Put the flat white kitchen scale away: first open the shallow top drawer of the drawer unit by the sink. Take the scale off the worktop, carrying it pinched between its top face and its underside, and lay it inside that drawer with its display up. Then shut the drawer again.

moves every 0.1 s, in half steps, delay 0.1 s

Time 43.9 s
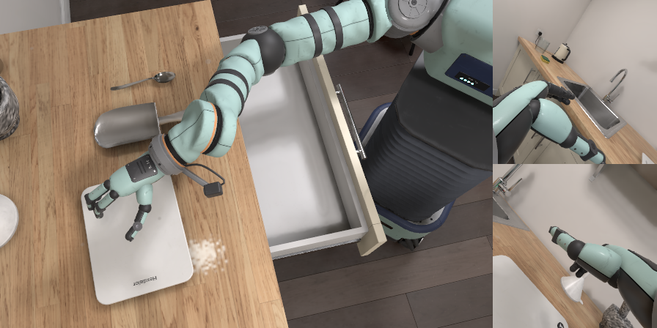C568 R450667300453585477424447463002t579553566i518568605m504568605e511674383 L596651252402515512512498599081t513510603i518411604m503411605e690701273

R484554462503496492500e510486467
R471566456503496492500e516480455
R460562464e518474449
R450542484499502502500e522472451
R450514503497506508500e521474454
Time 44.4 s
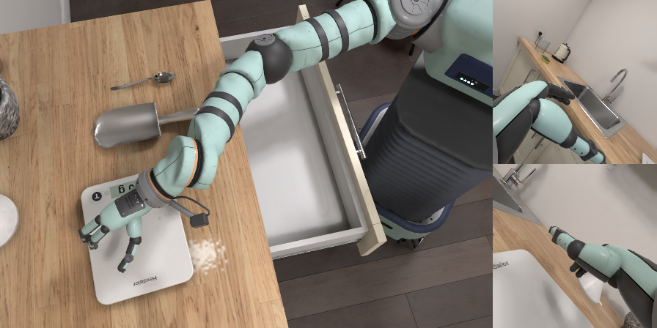C568 R443682290458588478422452460002t579552566i518568605m504568605e514670375 L596651252402516512512498599081t513510603i518411604m503411605e689701273

R460492511495506509500e519480464
R477488511495504507500e515490476
R493492508
R502496505499500502500
hold
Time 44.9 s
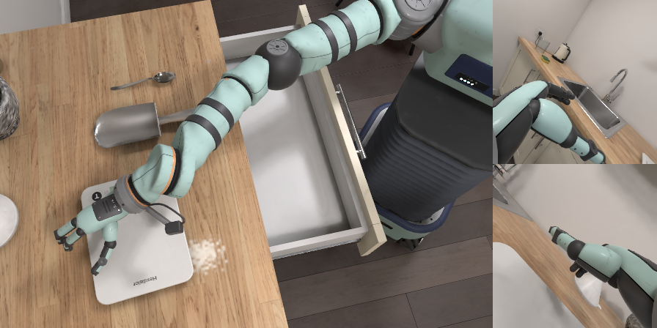C568 R433683291452585478423448464002t579552566i518568605m504568605e517665369 L596651252402515512512498599081t513510603i518411604m503411605e689701273

hold
hold
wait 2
R506498506
hold
R505496504
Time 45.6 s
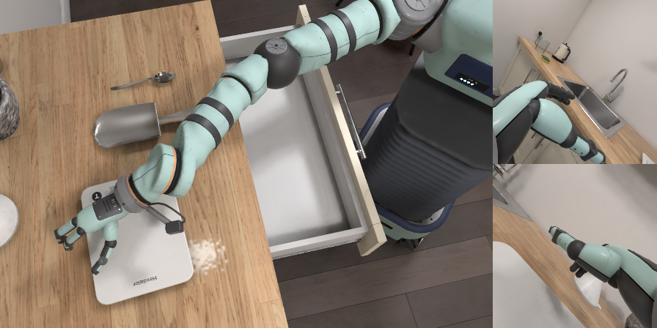C568 R434683291452585478423447464002t579552566i518568605m504568605e517665370 L596651252402516512512498599081t513510603i518411604m503411605e690701273

hold
hold
R505510504
R505528504
R506540502
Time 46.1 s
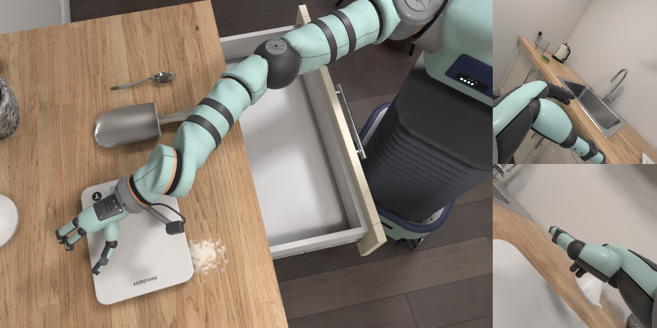C568 R434685291452585478423447464002t579552566i518568605m504568605e517666370 L596651252402515512512498599081t513510603i518411604m503411605e690701273

R504544501
R506536502
R509522505
R512510507
R519502507
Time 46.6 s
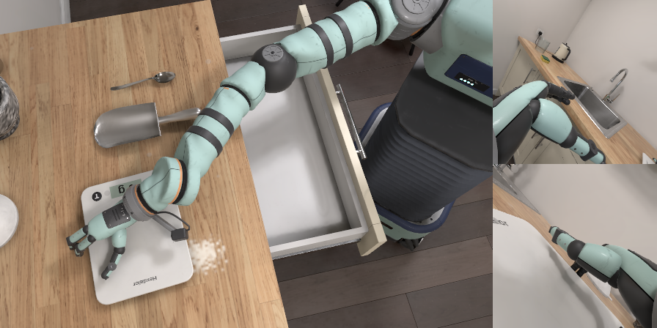C568 R434695291452585478423447464002t579552566i518568605m504568605e516671371 L596651252402516512512498599081t513510603i518411604m503411605e689701273

R535498508501502496500
R552496515503508492500
R563492514504510489500
R567490514505510487500i500493500m500498501e495490515
R569492514505510487500i499491499 L504496501499500502500
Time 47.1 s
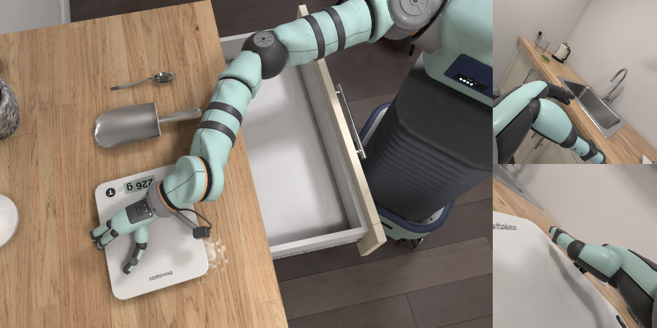C568 R446695294456588482418453468004t580553566i518571605m503569605e512672379 L596651252402516512512498599081t513510603i518411604m503411605e690701273

R567492514505512487500i499489499m500496500
R565492513504512489500i499489498m500496499
R567492514506510489500i500490499m500496499
R567492516505506491500i500494499m500498498
R567490516i501499501m500501499
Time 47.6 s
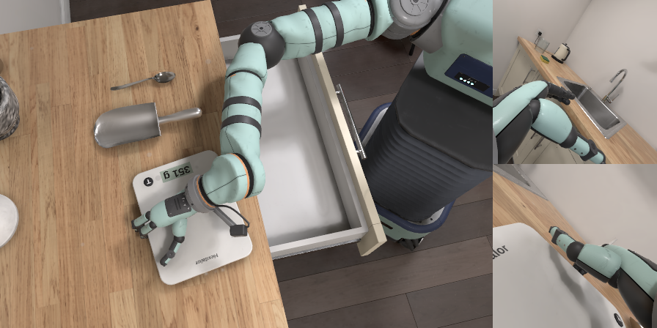C568 R464694298464593490411463474000t580552566i517562605m503565605e511670383 L596651252402515513512499599081t513510603i518411604m503411605e689702273

R566492517501502498500i501504501m500504499
R564494517i501509501m500506500
R558496515i501511500m500505501e498494506
R550496514i500510499m500502502
R545494512i499504499m500495502
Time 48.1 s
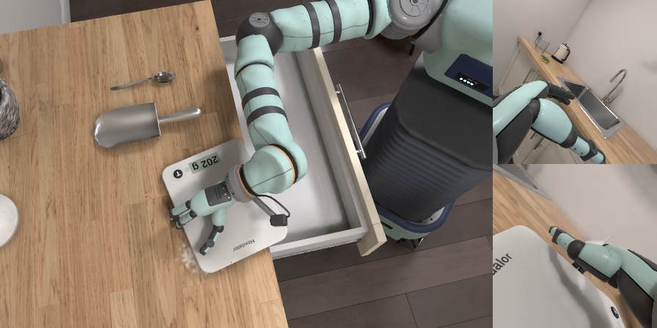C568 R480693303465593490410463475008t580552566i519573606m504574605e510669388 L596651252402515513512499599081t513510603i518411604m503411605e689702273

R539494510i498495499m500488501
R527496508i499493500
Ri500493500
R494498500
R474498495
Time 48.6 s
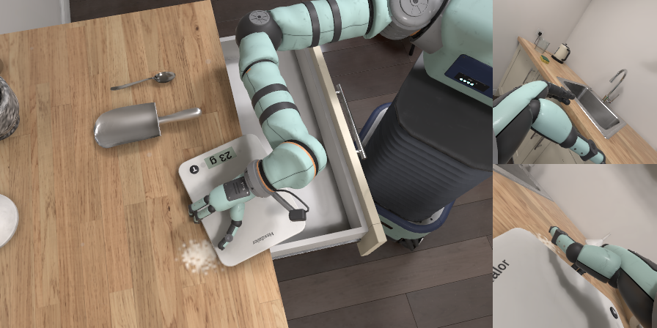C568 R487693304465593490410464475004t580552566i517569605m504569607e509668388 L596651252402515512512499599081t513510603i518411604m503411605e689702273

R467482492m500495499
R472456494m500498500
R492436499
R519426505
R549438511
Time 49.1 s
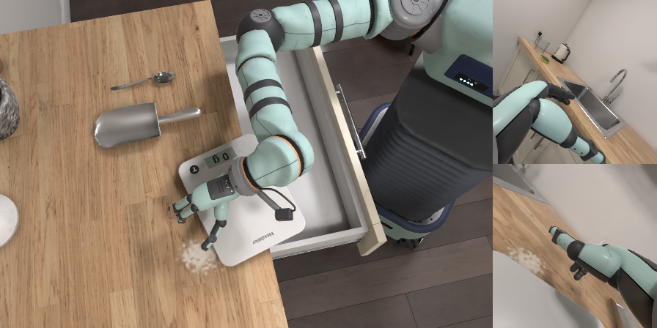C568 R481683303466593491410464475000t580552566i518568605m504563607e510666387 L596651252402515512512499599081t513510603i518411604m503411605e689702273

R577458517
R587474519
R585478518e506474489
R569482514
R551486512
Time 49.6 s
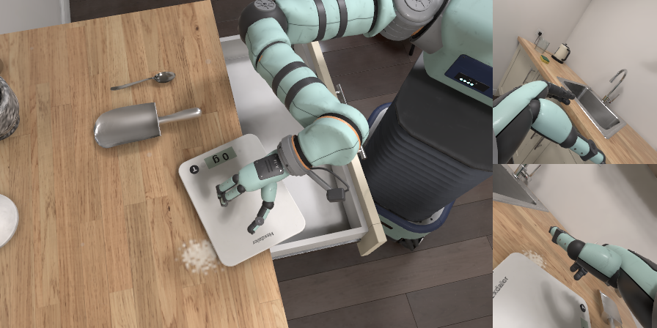C568 R501674307465593490410463475000t579553566i518568605m504563607e511659386 L596651252402515512512499599081t513510603i518411604m503411605e689702273

R531492509
R513496505
hold
hold
hold
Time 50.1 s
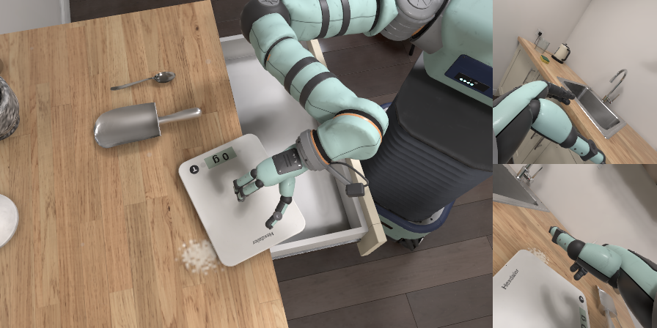C568 R506673308465593491410464475000t579553566i518568605m504563607e512655385 L596651251402515512512499599081t513510603i518411604m503411605e689702273

hold
R502496501
R500496500
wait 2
R504496501500498500500t499499502i500497501m500495499
R510496497505492504500t490486517i500496500m500501498
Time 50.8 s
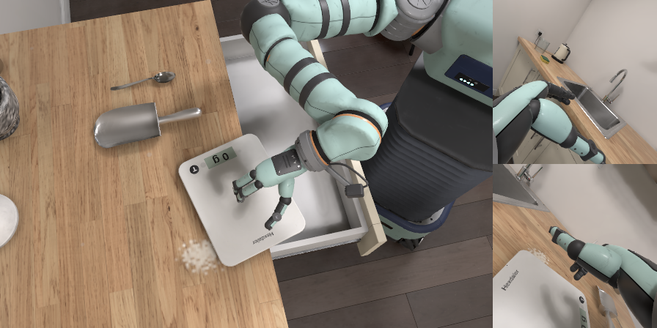C568 R506673308465593491410464475000t579553566i518568605m504563607e512655385 L596651252402515512512499599081t513510603i518411604m503411605e689702273

R518498492511486510500t474473530i500502500m500507498
R527498489518480515500t453462534i500508500m500513499
R533498486520476516500t442464523m500511500
R533498486522476516500
R533498486522476516500
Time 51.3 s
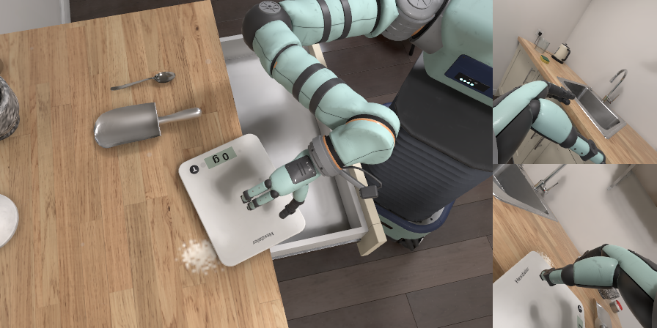C568 R511673305457590496419459457042t539517603i518572605m504571605e513656382 L596651251402515512512499599081t513510603i518411604m503411605e689702273

R533498486522474516500
R533500486521474518500
R531500486521474518500t499499500
R533500486522474516500t499500500
R533500486520474516500
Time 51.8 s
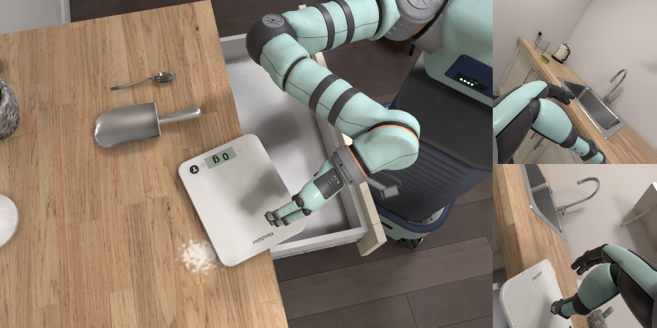C568 R519673301442581502440459431056t513505604i518573605m504574605e514658376 L596651252402515512512499599081t513510603i518411604m503411605e689702273

R533498486520474516500
R532498488522476516500
R532498488521476518500
R532500488521474518500
R529500489522474516500
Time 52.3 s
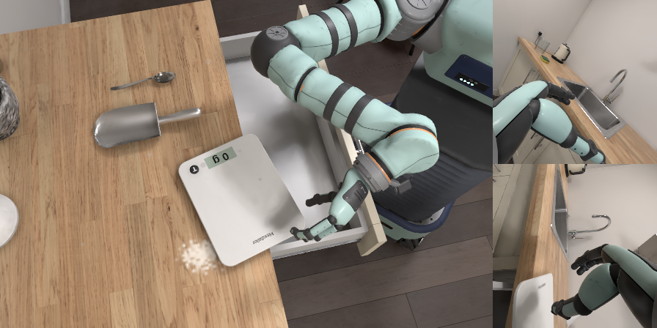C568 R527674297429570501466467412056t513505604i518573605m504574605e517660371 L596651251402515512512499599081t513510603i518411604m503411605e689702273

R529498491522476516500
R526498492521478518500
R525496496522478521500
R522496499522480521500
R518494502522482523500
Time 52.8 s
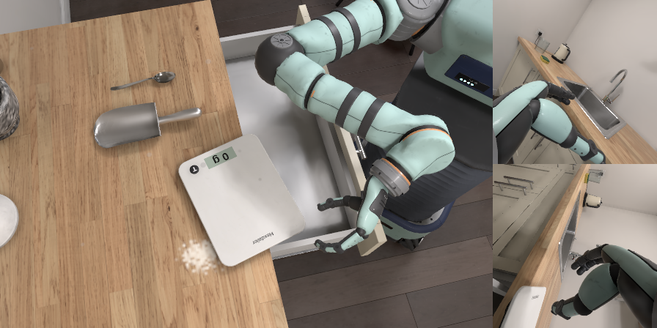C568 R535673294417556497492483402056t513505604i518573605m504574605e518660368 L596651251402515512512499599081t513510603i518411604m503411605e689702273

R515492505523482523500
R514492507523484523500
R511492510523484525500
R511492510523486525500
R510492512523486525500
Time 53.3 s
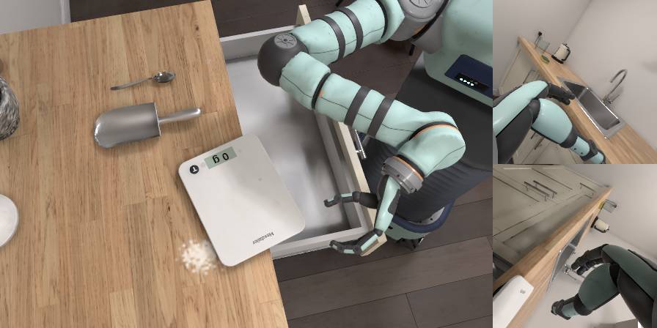C568 R538672295407536492511506401056t513505604i518573605m504574605e519658367 L596651251402515512512499599081t513510603i518411604m503411605e689702273

R509492512523486525500
R509492512523486525500
R509492512523486525500
R508494513523486525500
R505498517524486521500
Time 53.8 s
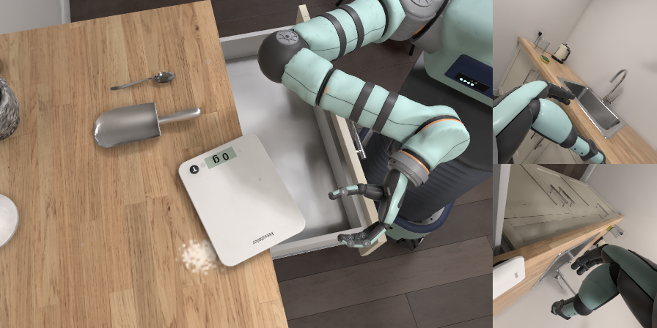C568 R540670297402514484520531407056t513505604i518573605m504574605e519656367 L596651251402515512512499599081t513510603i518411604m503411605e689702273

R501502520527486520500
R497506525529488519500
R494512528532490518500
R492516529533490514500
R489520530534492512500
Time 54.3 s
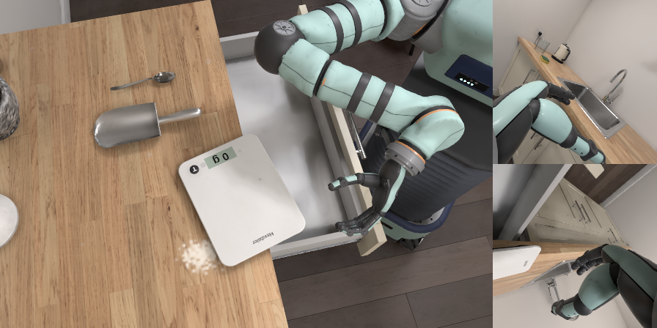C568 R540671302404499473522558422056t513505604i518573605m504574605e518655371 L596651251402515513512499599081t513510603i518411604m503411605e689702273

R488524534535494510500
R485526537535496510500
R485526537535496508500
R485526535535494508500
R483526534535494508500
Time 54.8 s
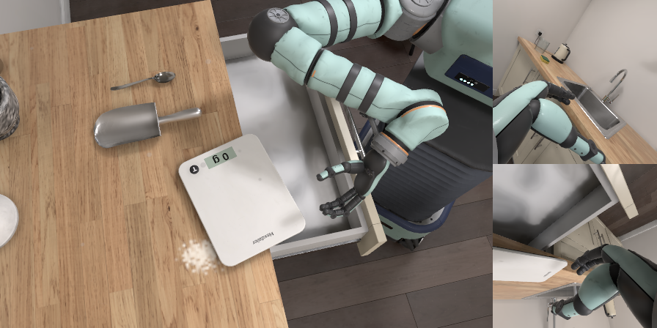C568 R536679310406499466518583447056t513505604i518573605m504574605e515654377 L596651251402515513512499599081t513510603i518411604m503411605e689702273

R485528535537496509500
R485526537536496511500
R485526535535496510500
R485526535535496508500
R485526535535496508500
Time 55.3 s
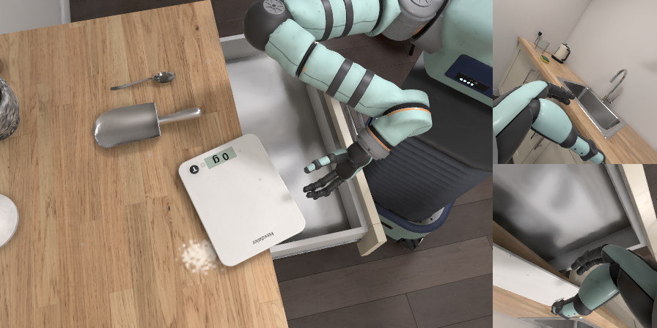C568 R531687320408501460511597479056t513505604i518573605m504574605e513654382 L596651252402515513512499599081t513510603i518411604m503411605e689702273

R487522529530496506500
R491514520519498505500
R496506511510498502500
R501500504504500501500
hold
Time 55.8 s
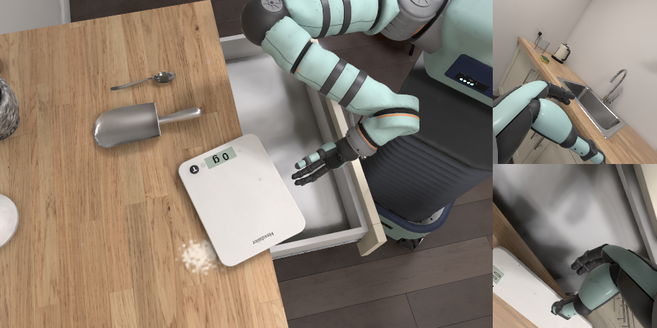C568 R528693326410505457505600502056t513505604i518573605m504574605e512654385 L596651252402515512512499599081t513510603i518411604m503411605e689702273

hold
R487496495t500503500i500498500m500497500
R472496490500498500500t500505500i500496500m500495500
R464498489t500505500i500496500m500495500
R462498488500498500500t500505500i500496500m500495500
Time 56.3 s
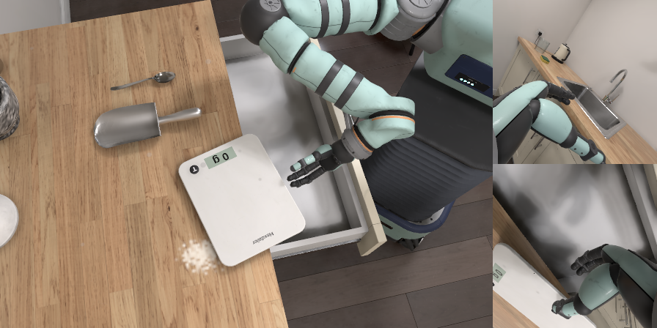C568 R524693324410505458505600503052t513507604i518572605m504571605e511656387 L596651251402515512512499599081t513510603i518411604m503411605e689702273

R462498486t500505500i500495500m500495500
R462498486498498499500i500495500m500495500
R468498488t500504500i500495500m500495500
R474498490499496502500t500504500i500495500m500495500
R485498495t500504500i500495500m500495500
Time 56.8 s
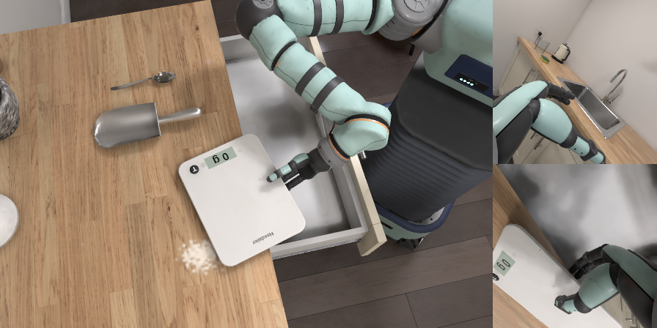C568 R514693320410506457505600502038t513513604i518565605m504564605e509661392 L596651252402515512512499599081t513510603i518411604m503411605e689702273

Rt500504500i500494500m500495500
Rt500504500i500494500m500495500
Rt500504500i500494500m500495500
Rt500504500i500494500m500495500
R501496503t500504500i500494500m500495500
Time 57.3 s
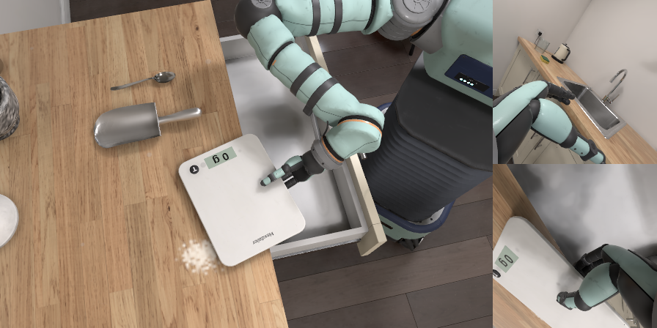C568 R512693319411505455504600502025t513519604i518557606m504557605e509661393 L596651252402515512512499599081t513510603i518411604m503411605e689702273

Rt500504500i500494500m500495500
Rt500505500i500494500m500495500
Rt500505500i500494500m500495500
Rt500505500i500494500m500495500
Rt499500500i500498500m500495500
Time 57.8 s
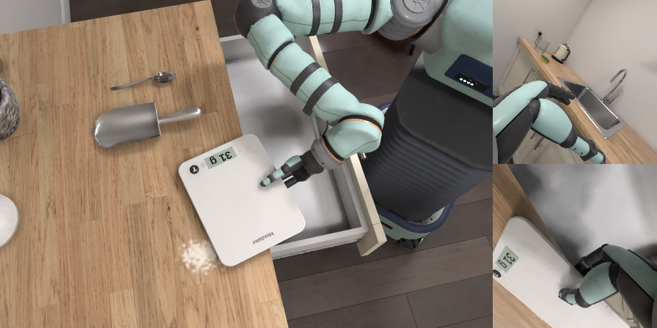C568 R512693319411505455504600502012t513524605i518549606m504549605e509661393 L596651252402515512512499599081t513510603i518411604m503411605e689702273

Rt500507498i500494498m500498499
Rt501517494i499488495m500495497
Rt503526489i499483491m500493495
Rt503527488i498481491m500492495
Rt503527489m501491496
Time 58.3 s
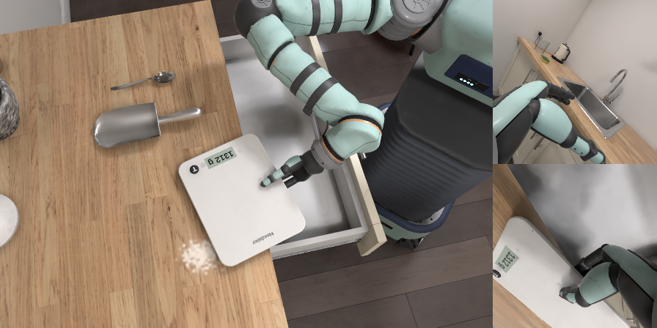C568 R512693319411505455504600502008t513526604i517547606m503548605e509661394 L596651252402515512512499599081t513510603i518411604m503411605e689702273

R504494501i501481491m501491496
R506482502499500504500
R509468503495502509500
R518462509494504511500
R529460515496504511500
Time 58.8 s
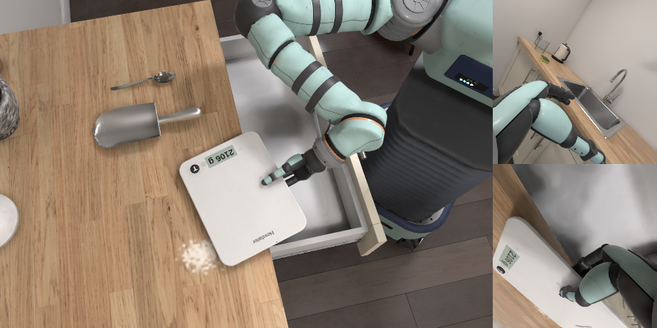C568 R512690319410502456502600501008t513526604i519547606m504547605e509660393 L596651251402515512512499599081t513510603i518411604m503411605e689702273

R543470522497508508500
R556482529499512504500
R561488533499514502500
R561490533500514500500e532434454
R561492533500514500500e542422454
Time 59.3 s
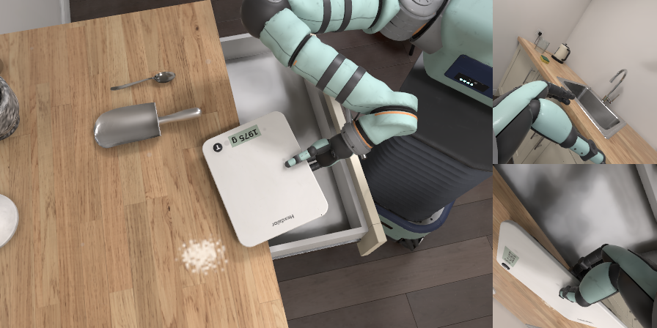C568 R524685326407497463497600499008t513525605i519546605m504547605e513650386 L596651252402515512512499599081t513510603i518411604m503411605e689702273

R562490535499516502500
R560492534499516502500t503529488i497482492e556428452
R557490531500514500500e560432458
R547492528500514500500e551452465
R534492523499510502500
